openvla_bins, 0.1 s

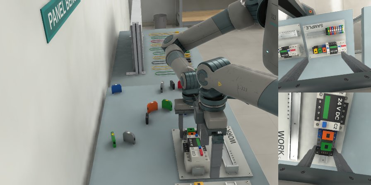R 217 179 1342, 5 88 47, -100 5 3, 61. L 198 181 883, 6 88 47, 0 47 -88, 128. Base. Camera 834, -6 -88 -47

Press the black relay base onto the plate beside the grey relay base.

128 128 128 129 128 127 102 128 128 128 128 128 128 255 128 128 128
